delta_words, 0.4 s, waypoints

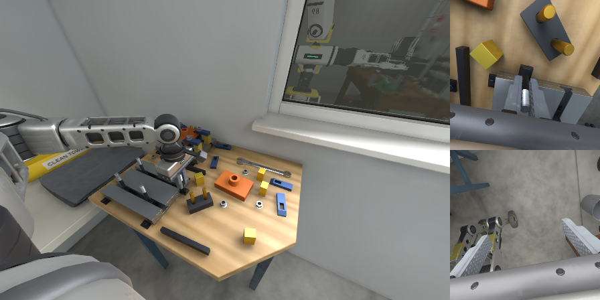R 477 252 -60, 0 100 0, 87 0 -50, 110. L -146 399 332, -1 100 0, -42 0 -91, 11. Base. Camera 457, 0 61 79, 100 0 0

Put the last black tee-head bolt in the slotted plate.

R left 1 L left 40 away 20 cw 1 close 11 B500500500
